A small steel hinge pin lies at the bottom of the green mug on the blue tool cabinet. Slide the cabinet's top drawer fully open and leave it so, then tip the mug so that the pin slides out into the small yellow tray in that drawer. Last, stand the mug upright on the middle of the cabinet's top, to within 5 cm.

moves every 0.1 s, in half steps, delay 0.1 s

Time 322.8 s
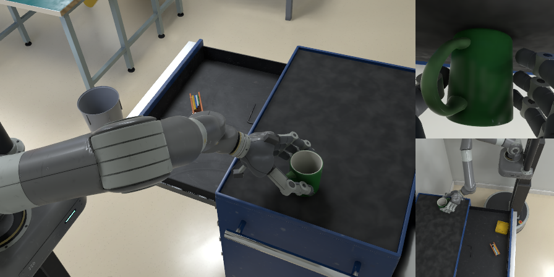C548 R537728417583556496505500600077t500446676i530545678m500546678r470542678e458624349

Ri500495500m500499500r500500501
Ri500495500m500501500r500501500
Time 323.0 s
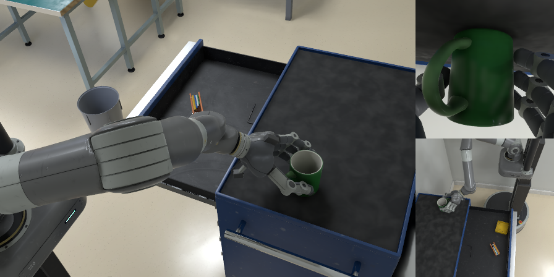C548 R537728417583556496505500600075t500446676i530542678m500544678r470540678e458624349

Rt500501500i500500499m500499500r500499500
Rt500513499i500495499m500493499r500493499
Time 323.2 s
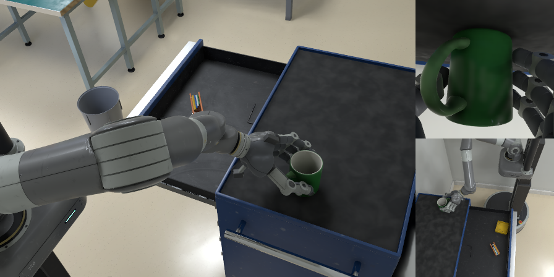C548 R537728417583556496505500600076t500445676i530540678m500544678r470540678e458624349

Rt500525497i500489498m500487498r500487498
Rt500533494i500484497m500484497r500484496
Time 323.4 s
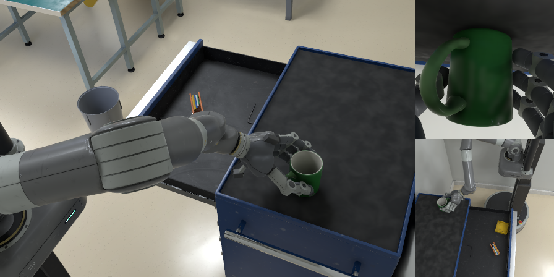C548 R537728417583556496505500600074t500446676i530540678m500543678r470539678e458624349

Rt500531494m500484497
Rt500532494i500482497m500482497r500483497
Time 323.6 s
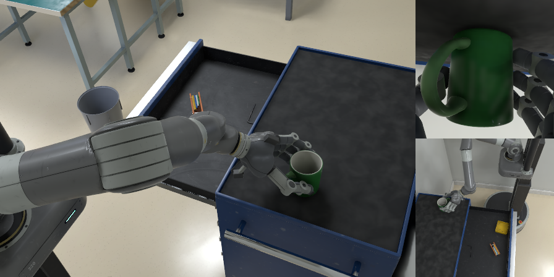C548 R537728417583556496505500600071t500448676i530540678m500543678r470538678e458624349

hold
hold
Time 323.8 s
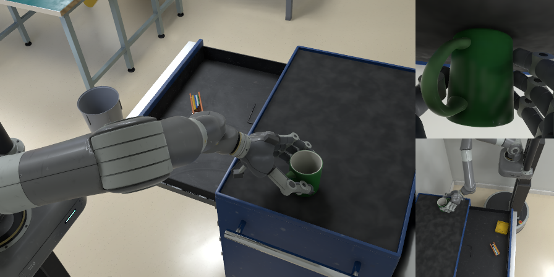C548 R537728417583556496505500600070t500449676i530540678m500542678r470538678e458624349

R498490502
R496480503
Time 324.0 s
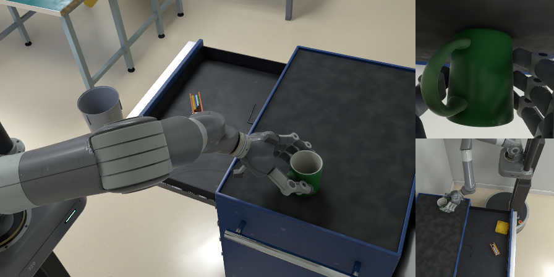C548 R537728417583556496505500600070t500449676i530540678m500542678r470537678e458624349

R485470508498500500500
R472466514498498502500
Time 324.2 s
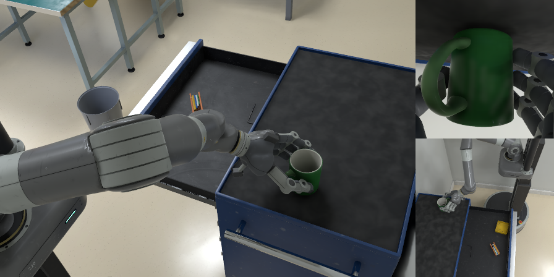C548 R537726418583556496505500600070t500449676i530540678m500542678r470537678e457623349

R458464527492494503500
R447466533483490506500
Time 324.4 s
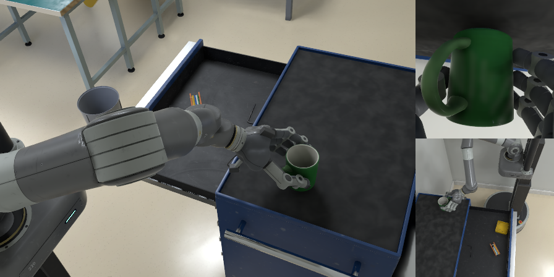C548 R534723419583556497504501600070t500449676i530540678m500542678r470537678e456620350

R436472542475484509500e481460540
R432480545468480512500
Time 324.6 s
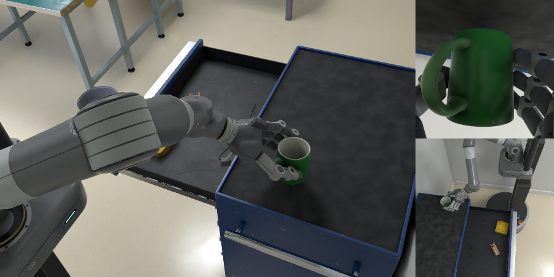C548 R528719423582558496500507600070t500449676i530540678m500542678r470537678e454615353

R432486544462474513500
R434488542459470517500
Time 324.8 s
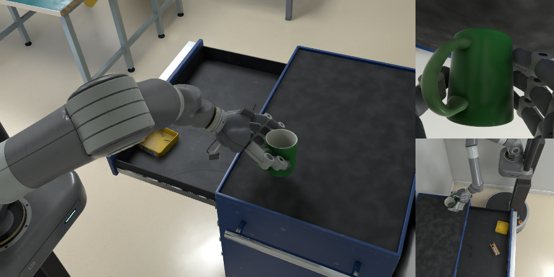C548 R521717428579561495492518598070t500449676i530540678m500542678r470538678e451610358

R436490542459470519500e478470544
R438494540459468519500
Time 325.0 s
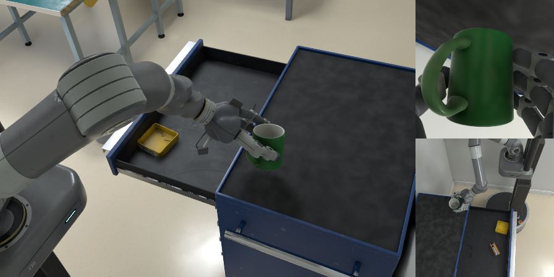C548 R514716433576565495479532592070t500449676i530540678m500542678r470538678e449606364

R438498540461464519500
R438498540463464519500
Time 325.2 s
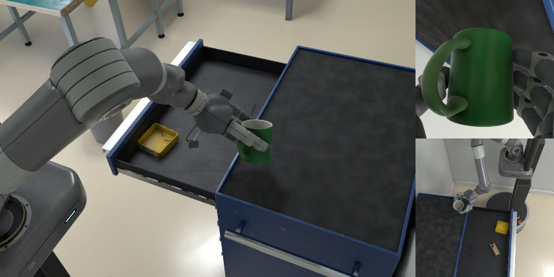C548 R507716437572569493465544583070t500449676i530540678m500542678r470538678e446603368

R438498540465464520500e488488531
R440502541467462520500
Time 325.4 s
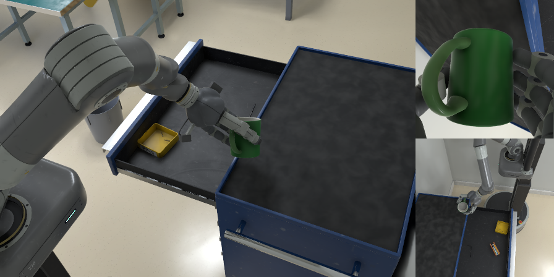C548 R500716442568573493451552570070t500449676i530540678m500542678r470538678e444601372

R440506539469460522500
R440506539469460522500
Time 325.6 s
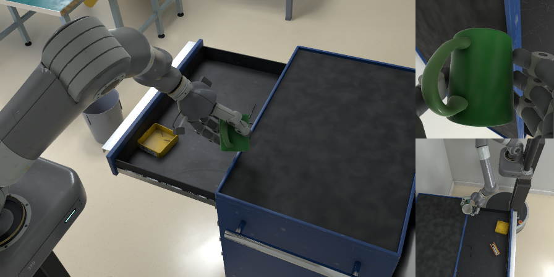C548 R493716447563578493437556555070t500449676i530540678m500542678r470538678e443600376

R443508537471460522500
R445510537471458522500e503512525
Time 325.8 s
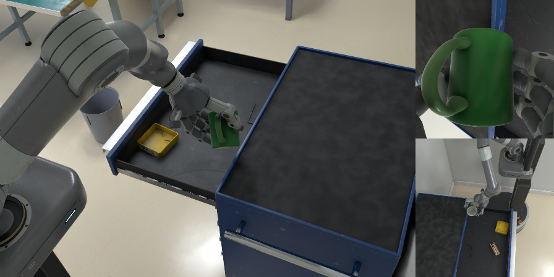C548 R486717451557582493425555537070t500449676i530540678m500542678r470538678e442599379

R447514535473458523500
R447516533473458523500
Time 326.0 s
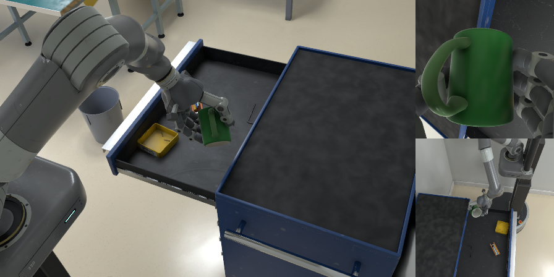C548 R480719455551586492416551518070t500449676i530540678m500542678r470538678e443600382

R447518533473458523500
R449520536475456523500
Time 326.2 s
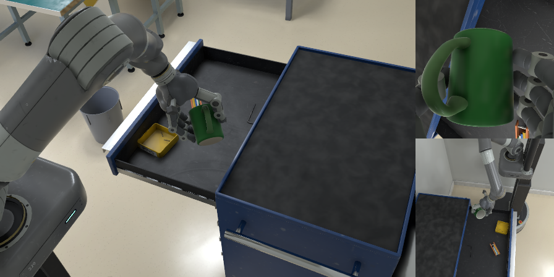C548 R474721459544589490410545500070t500449676i530540678m500542678r470538678e443602385

R451524534475456523500
R454528530475458523500e512536544
